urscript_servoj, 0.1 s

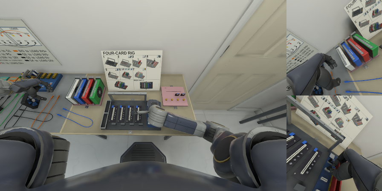R joints 41 34 -106 121 -3 -98 73, 354 -44 68, 0 1 -100, 100 -4 0, 0, tips 15 38 124, 16 55 126, 6 45 63, -10 43 56, -21 41 54. L joints 103 71 -72 92 81 -73 -17, 391 531 208, 0 0 -100, -100 0 0, 37, tips 15 -21 124, 24 -73 125, 7 -73 125, -10 -40 66, -22 -39 60. Torso joints 619. Base. Head 0 57. Camera 102 2 647, 54 0 -84, 0 -100 0
servoj([0.7194, 0.5874, -1.8552, 2.1032, -0.0549, -1.7063, 1.2822]) # right
rq_move(255) # right
set_thumb([0.015, 0.038, 0.124]) # right
set_index([0.016, 0.055, 0.126]) # right
set_middle([0.006, 0.045, 0.063]) # right
set_ring([-0.010, 0.043, 0.056]) # right
set_little([-0.021, 0.041, 0.054]) # right
servoj([1.7923, 1.2425, -1.2488, 1.6081, 1.4147, -1.2673, -0.2892]) # left
rq_move(158) # left
set_thumb([0.015, -0.021, 0.124]) # left
set_index([0.024, -0.073, 0.125]) # left
set_middle([0.007, -0.073, 0.125]) # left
set_ring([-0.010, -0.040, 0.066]) # left
set_little([-0.022, -0.039, 0.060]) # left
set_torso([0.619])
set_base([0.000, 0.000, 0.0000])
set_head([-0.0011, 0.9993])

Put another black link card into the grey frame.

servoj([0.7347, 0.5747, -1.9385, 2.0883, -0.1639, -1.7008, 1.3631]) # right
rq_move(254) # right
set_thumb([0.016, 0.052, 0.119]) # right
set_index([0.018, 0.041, 0.120]) # right
set_middle([0.006, 0.045, 0.062]) # right
set_ring([-0.010, 0.043, 0.055]) # right
set_little([-0.020, 0.041, 0.054]) # right
rq_move(157) # left
set_little([-0.021, -0.039, 0.060]) # left
set_head([-0.0030, 0.9984])
